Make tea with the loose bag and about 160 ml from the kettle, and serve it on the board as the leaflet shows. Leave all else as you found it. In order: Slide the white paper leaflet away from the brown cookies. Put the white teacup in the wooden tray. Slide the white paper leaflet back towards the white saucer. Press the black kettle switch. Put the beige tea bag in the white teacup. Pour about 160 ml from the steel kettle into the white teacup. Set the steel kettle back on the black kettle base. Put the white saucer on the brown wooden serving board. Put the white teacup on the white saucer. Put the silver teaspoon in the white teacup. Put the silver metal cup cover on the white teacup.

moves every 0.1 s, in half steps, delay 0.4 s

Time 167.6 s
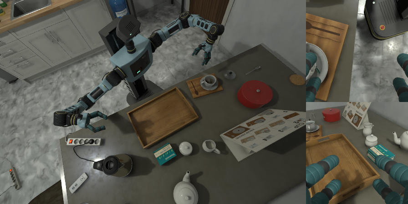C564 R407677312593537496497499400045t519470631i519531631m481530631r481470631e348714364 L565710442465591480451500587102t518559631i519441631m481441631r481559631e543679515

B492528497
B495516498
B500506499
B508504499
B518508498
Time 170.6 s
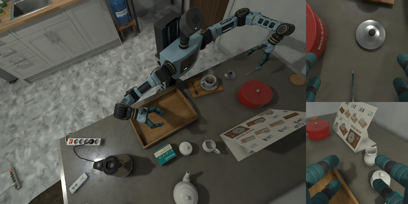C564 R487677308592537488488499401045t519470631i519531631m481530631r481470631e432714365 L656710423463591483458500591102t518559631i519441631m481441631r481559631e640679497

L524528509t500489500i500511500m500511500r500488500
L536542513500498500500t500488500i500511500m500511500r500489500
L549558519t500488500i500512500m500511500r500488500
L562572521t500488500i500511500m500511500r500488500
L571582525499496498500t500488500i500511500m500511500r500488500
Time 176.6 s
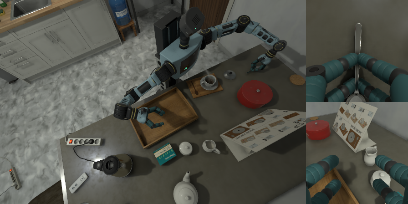C564 R487677308592537488488499401045t519470631i519531631m481530631r481470631e432714365 L677750431463592483457500590000t518506630i519495630m481496628r481504629e643690494

L416458492500536500500e492484521
L391458493500548500500t500495498i500509496m500506498r500494498
L371456496501558502500t500494497i500511495m500508497r500492497
L361450495501564502500t500492496i500513493m500510495r500490495
L358444490499570503500t500491496i500515492m500512494r500488494
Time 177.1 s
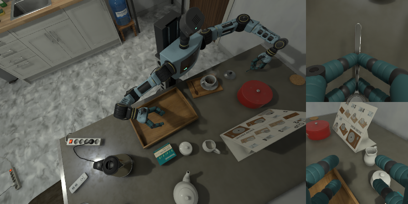C564 R487677308592537488488499401045t519470631i519531631m481530631r481470631e432714365 L671743430462592486465500594000t518506630i519495630m481496629r481504629e643689496

L361440479499570503500t500490495i500517491m500513493r500486492
L363438463499570503500t500489494i500519489m500515491r500484491e505464455
L366442448501566502500e507454430
L367446435501562502500e505446411
L368454428501556502500m500515492
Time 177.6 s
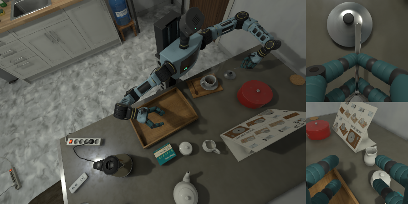C564 R487677308592537488488499401045t519470631i519531631m481530631r481470631e432714365 L646734428461592502505500600000t518506630i519495630m481496629r481503629e641686499

L368462425501550502500i500519490
L367468426499546503500
L364476430499544503500e480458386
L361482437499542503500
L357486441499540503500
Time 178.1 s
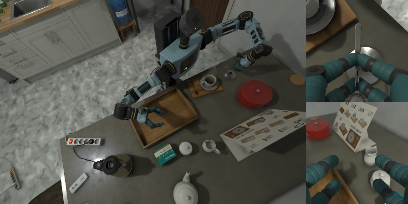C564 R487677308592537488488499401045t519470631i519531631m481530631r481470631e432714365 L622724416465592518543499590000t518506630i519495630m481496629r481503629e642677483

L354492448499538503500
L354498455499538503500e451478387
L352504463499540503500e443480390
L350512469499542503500e436486389
L351526478499546503500e429496391
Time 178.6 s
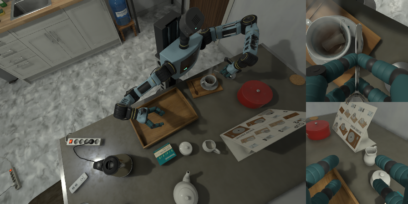C564 R486677308592537488488499401045t519470631i519531631m481530631r481470631e432714365 L594720403472592528568498574000t518506630i519495630m481496629r481503629e638670461

L355542485499550503500e425508391
L370556490499552503500e423518399
L389568494498554504500e426528409
L415568498498548504500e438530428
L442560500498538504500
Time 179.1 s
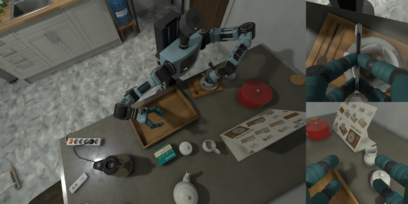C564 R486677308592537488488499401045t519470631i519531631m481530631r481470631e432714365 L570723397480591535584498554000t518506630i519495630m481496629r481503629e626668440

L464544503498526501500
L482526501498514501500
L492512502t500491495i500516491m500512493r500487493
Lt500495498i500510495m500507497r500493497
Lt500496499i500508497m500505498r500495498
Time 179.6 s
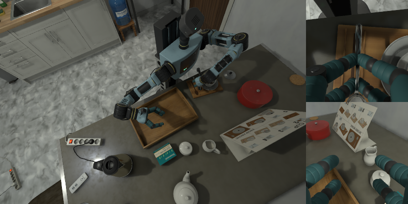C564 R486677308592537488488499401045t519470631i519531631m481530631r481470631e432714365 L554735396489591539596499527000t518506630i519495630m481496629r481503629e615672427

hold
Li500508496
L499502503t500494498
L500508504
L500518504
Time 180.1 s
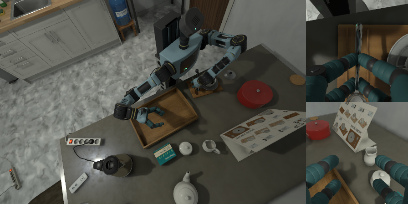C564 R487677308592537488488499401045t519470631i519531631m481530631r481470631e432714365 L553736396490591539597500524000t518507630i519495631m481496630r481504630e614673426

L501532506i500509496r500493497
L500540507
L501542509
L500538507
L501530506
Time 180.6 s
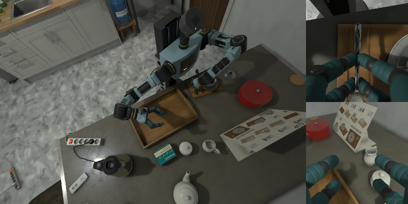C564 R486677308592537488488499401045t519470631i519531631m481530631r481470631e432714365 L553739396490591539597500525000t518507631i519495631m481495630r481504630e614674425

L500522504
L501516502
hold
hold
hold
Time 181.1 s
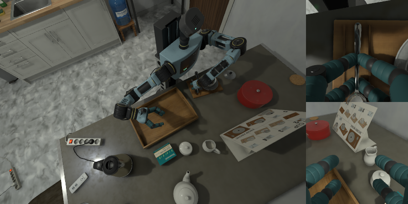C564 R487677308592537488488499401045t519470631i519531631m481530631r481470631e432714365 L553746397490591539597500525000t518506631i519495631m481495630r481504630e615677424

L499500503
hold
hold
Lt500496498i500507496m500505498r500495497
Lt500501499i500500498m500499499r500501499
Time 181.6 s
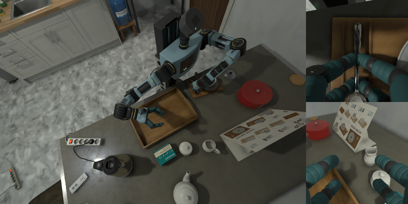C564 R487677308592537488488499401045t519470631i519531631m481530631r481470631e432714365 L553747397490591539597500525000t518506631i519495631m481495630r481504630e615678424

Lt500507500i500493500m500492501r500509501
Lt500508501i500490501m500490501r500510501
Lt500507501r500508501
Lm500495501
hold
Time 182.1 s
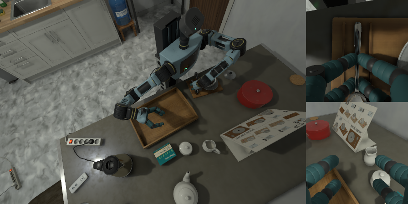C564 R486677308592537488488499401045t519470631i519531631m481530631r481470631e432714365 L553747397490591539597500525003t518511630i519491630m481491630r481509630e615678424

hold
hold
hold
L501498502
L501494502e496490500
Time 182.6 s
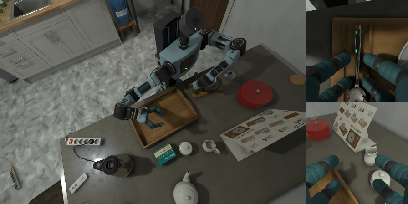C564 R487677308592537488488499401045t519470631i519531631m481530631r481470631e432714365 L553747397490591539597500525015t518516631i519484631m481485631r481515631e615678424

L501486502
L501474502
L500456500500498500500
L502436499500496500500
L507416500500488500500
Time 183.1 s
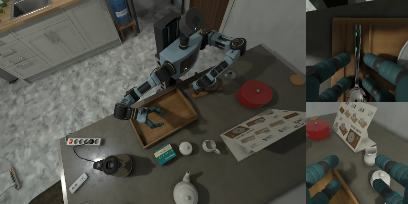C564 R487677308592537488488499401045t519470631i519531631m481530631r481470631e432714365 L553746397490591539597500525015t518516631i519484631m481485631r481515631e615677424

L516400504503478501500e514458531
L532392511504464502500
L551392518507450503500
L576406529507438503500
L601428540508430505500e583478614
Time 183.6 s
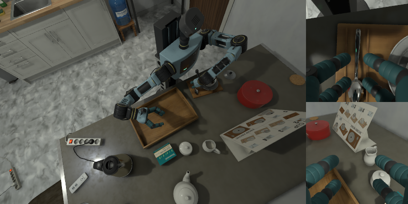C564 R486677308592537488488499401045t519470631i519531631m481530631r481470631e432714365 L554735397488592539596500529015t518516631i519484631m481485631r481515631e616672427

L622458550508428505500e588494631
L636486556508428505500e587510644
L643508559508432505500e578528649
L645524558508436505500e566540647
L643534559506440506500e552548644
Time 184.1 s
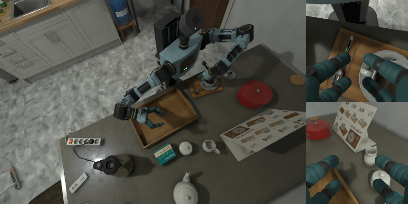C564 R486677308592536489488499401045t519470631i519531631m481530631r481470631e432714365 L568718401472590534578501563015t518516631i519484631m481485631r481515631e629666445

L641540560505442504500e538552641
L641542560505442504500e525554634
L641542560505442504500e514554627
L636538558503444505500e503550613
L628530554503446505500
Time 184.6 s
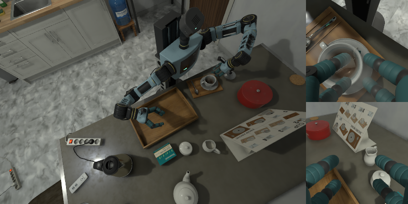C564 R487677308592536489488499401045t519470631i519531631m481530631r481470631e432714365 L594721411456587521545501589015t518516631i519484631m481485631r481515631e641673473

L608522547502454503500
L583516536501464502500
L555510525503476501500
L530506515502486499500
hold
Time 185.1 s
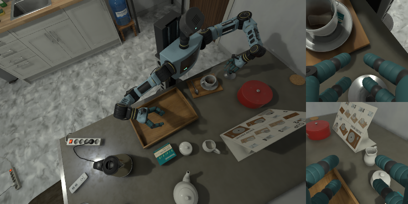C564 R487677308592537488488499401045t519470631i519531631m481530631r481470631e432714365 L619727421448585505511501599015t518516631i519484631m481485631r481515631e642683494

hold
hold
hold
Lt500510500i500490500m500489500r500511500
hold
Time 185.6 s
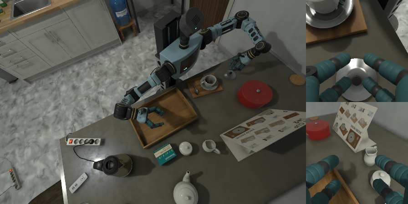C564 R487677308592537488488499401045t519470631i519531631m481530631r481470631e432714365 L626729424447585500500500600015t518516631i519484631m481485631r481515631e641685499

hold
hold
hold
hold
L501504502
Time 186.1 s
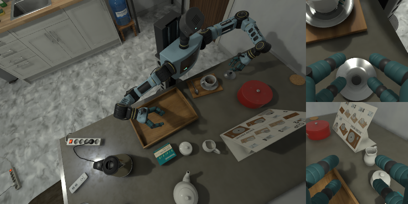C564 R487677308592537488488499401045t519470631i519531631m481530631r481470631e432714365 L626729424447585500500500600033t518525631i519476631m481475631r481525631e641685499

L501512502
L501526502
L500544504
L500556504
L500560504
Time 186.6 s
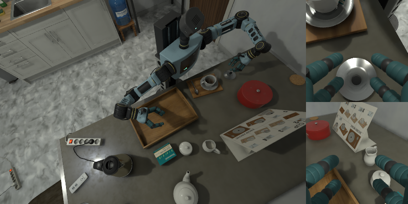C564 R487677308592537488488499401045t519470631i519531631m481530631r481470631e432714365 L626730424447585500500500600035t518526631i519474631m481474631r481526631e641685499

L501554502
L499546503
L499534503
L499524503
L501514502
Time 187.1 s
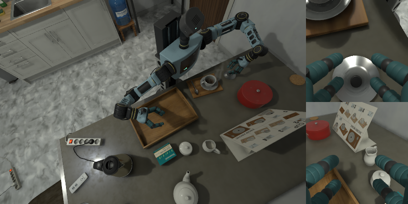C564 R487677308592537488488499401045t519470631i519531631m481530631r481470631e432714365 L626739424447585500500499600035t518526631i519474631m481474631r481526631e642688499

hold
hold
hold
hold
Lt500488500i500513500m500512500r500488500
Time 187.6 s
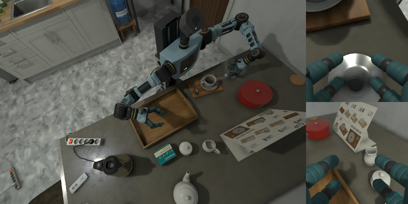C564 R487677308592537488488499401045t519470631i519531631m481530631r481470631e432714365 L626744424447585500500500600035t518526631i519474631m481474631r481526631e642689499

hold
Lt500494500i500505500m500506500r500494500
Lt500495498i500509497m500509497r500491497
Lt500490495i500516493m500517493r500484493
Lt500485493i500523489m500524489r500476489
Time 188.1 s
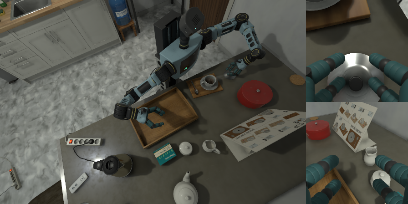C564 R487677308592537488488499401045t519470631i519531631m481530631r481470631e432714365 L626744424447585500500500600018t518517631i519483632m481481631r481519631e642689499

Lt500488495i500518491m500524489
Lt500495498i500509495m500520491r500480491
Lt500502501i500499500m500510496r500490496
Lt500506503i500493503m500504499r500496499
L499496503t500505502
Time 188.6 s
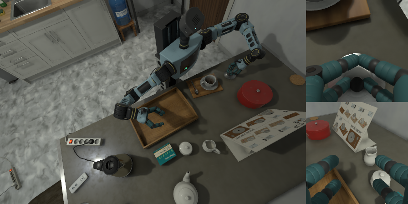C564 R487677308592537488488499401045t519470631i519531631m481530631r481470631e432714365 L626744424447585500500500600000t518507627i519496627m481485631r481515630e642689499

L499492503t500501500i500498500m500508497r500492497
L498482501t500493497i500510495m500518493r500483493
L498472501t500488495i500517491m500524489r500476489
L495454499498504501500e498480497
L486436497498512501500t500495497i500507496m500519491r500480491e500474488
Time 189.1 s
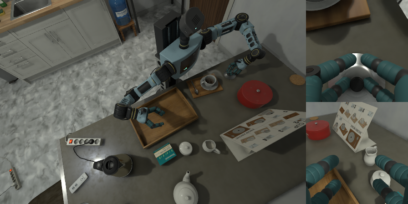C564 R487677308592537488488499401045t519470631i519531631m481530631r481470631e432714365 L626743424447585500500500600004t518512629i519491628m481484631r481516631e642689499

L472416491500522500500t500502501i500498501m500510496r500490497
L452400482500532500500t500506502i500492503m500504499r500496499
L428394473500542500500
L405394466501546502500t500501500i500498501m500508497r500492497
L386402459501548502500t500493497i500510496m500517493r500483493e495436407
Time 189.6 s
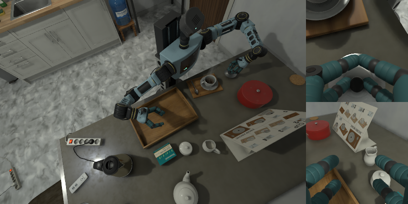C564 R487677308592537488488499401045t519470631i519531631m481530631r481470631e432714365 L624735424447585502504500600000t518508628i519496627m481485631r481515631e642686498

L373412455501548502500t500488494i500518491m500524488r500476488e488434400
L364430453501548502500t500490496i500515492e480436386
L362450453499550503500t500495498i500507496m500520491r500481491e473446378
L367474454499552503500t500502502i500498501m500510497r500490497e468458377
L382498459499554503500t500506503i500492503m500504499r500496499e465472381
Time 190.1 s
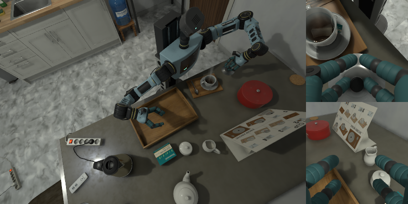C564 R487677308592537488488499401045t519470631i519531631m481530631r481470631e432714365 L608716417451585517532500595000t518508627i519496627m481485631r481515631e642676484

L406516468499548503500r500496499
L434526479499538503500t500501500i500498501m500508497r500492497
L459526490499526503500t500493497i500510496m500517493r500483493
Lt500488494i500518491m500524488r500476488
Lt500490495i500515492
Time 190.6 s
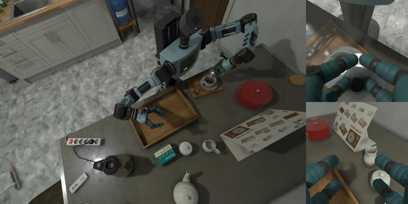C564 R486677308592537488488499401045t519470631i519531631m481530631r481470631e432714365 L585710408459585533562499579005t518512630i519491629m481484631r481516631e636667461

Lt500495498i500507496m500519491r500481491
L498500501t500502501i500497501m500510497r500491497
Lt500506503i500492503m500504499r500497499
Lt500506502
Lt500501500i500499500m500509497r500491497
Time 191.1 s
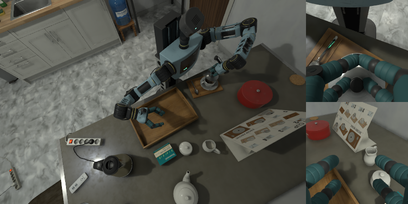C564 R487677308592537488488499401045t519470631i519531631m481530631r481470631e432714365 L580714407462585538570500571000t518508628i519496627m481485631r481515631e635668455

Lt500492497i500510495m500518493r500482493
L501506502t500487494i500518491m500524488r500476489
L501514502t500490495i500514492
L501528502499502498500t500496498i500507496m500519491r500481491
L501538502t500503501i500497501m500509496r500491496
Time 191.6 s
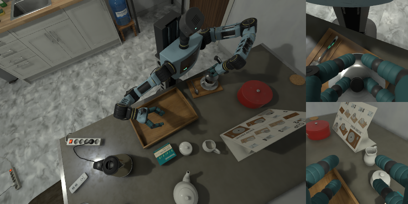C564 R486677308592537488488499401045t519470631i519531631m481530631r481470631e432714365 L579714407462585537570500571000t518508628i519495627m481485631r481515631e635668455

L501544502t500506502i500492503m500504498r500496498
L501544502r500496499e504514495
L501536502t500501500i500498501m500508497r500492497e502508496
L499528503t500493497i500510496m500517493r500483493
L499520503t500488495i500518492m500524489r500476489
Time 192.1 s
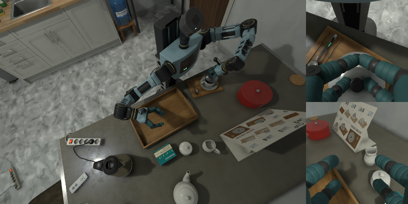C564 R486677308592537488488499401045t519470631i519531631m481530631r481470631e432714365 L580719407463585538571499571001t518510629i519494627m481484631r481516631e635670454

L499512503i500515492
L501508502t500495498i500507496m500519491r500481491
Lt500502501i500498501m500510496r500490496
Lt500506503i500492503m500504499r500497499
Lm500504499r500496499
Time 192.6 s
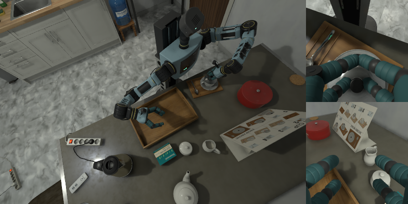C564 R486677308592537488488499401045t519470631i519531631m481530631r481470631e432714365 L580724406463585538571499571000t518508627i519497626m481485631r481515631e636672453

Lt500501500i500498500m500508497r500492497
Lt500493497i500510496m500517493r500483493
Lt500487494i500517491m500524489r500476489
L499498503t500490495
Lt500496498i500506497m500518492r500482492
